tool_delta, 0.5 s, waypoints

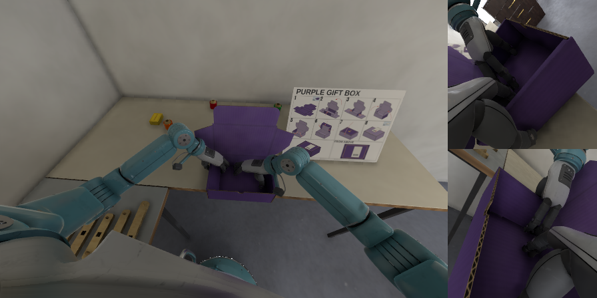R 98 539 294, -2 100 2, -85 -3 52, 96, tips 17 -8 123, 21 105 125, 4 106 126. L -46 532 339, -7 99 15, -99 -8 6, 37, tips 16 -34 123, 21 -85 126, 4 -85 125. Base. Head 17 50. Camera 1334, 0 77 64, 100 0 0

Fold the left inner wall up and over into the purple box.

R501497510503501501499t502500500i500501500m499503500 L500504501504500499475t501482495i499513499m500509499 B500500500
